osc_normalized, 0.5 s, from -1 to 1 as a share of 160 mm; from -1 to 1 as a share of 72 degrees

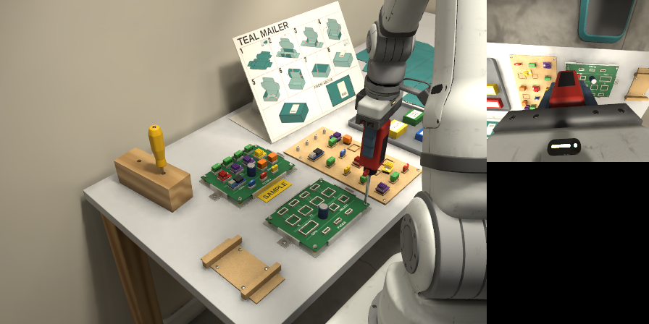R 354 -316 169, 1 0 -100, -14 99 0, 42. Base. Camera -37 409 715, 59 -55 -59, -70 -71 -4

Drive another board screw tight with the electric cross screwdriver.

[0.250, 0.004, 0.153, 0.001, 0.002, 0.003, 0.42, 0.000, 0.000, 0.000]
